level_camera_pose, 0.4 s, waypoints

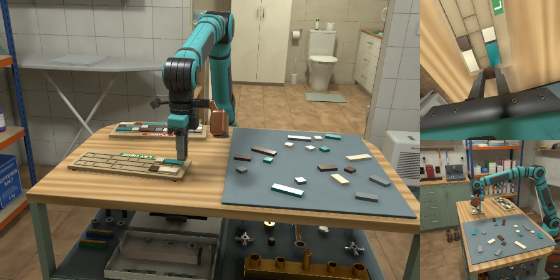R -70 431 989, 1 100 0, 24 -1 97, 24. Camera 492, 1 37 93, 100 -2 0
R483608497501600500524499597024

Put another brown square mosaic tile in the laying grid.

R478611495500600500519500598000
